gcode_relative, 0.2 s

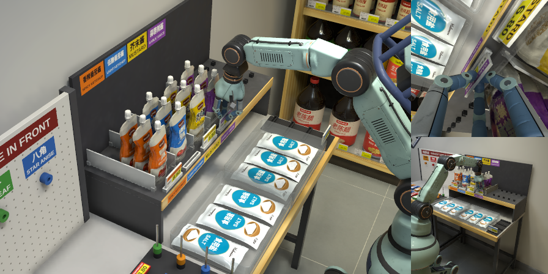R 589 -60 213, 14 -7 -99, 99 0 14, 1, tips 0 -13 146, 5 3 146, -6 3 146. Base. Camera 9 1290 1214, 34 -72 -60, -89 -46 4

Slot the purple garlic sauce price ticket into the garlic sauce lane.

G91 G1 X0.0 Y0.0 Z0.0 A0.0 B0.0 C0.0 S2.3
M100 (thumb) 0.0 -2.3 1.3
M100 (index) 3.6 2.0 3.5
M100 (middle) -3.6 2.5 3.2
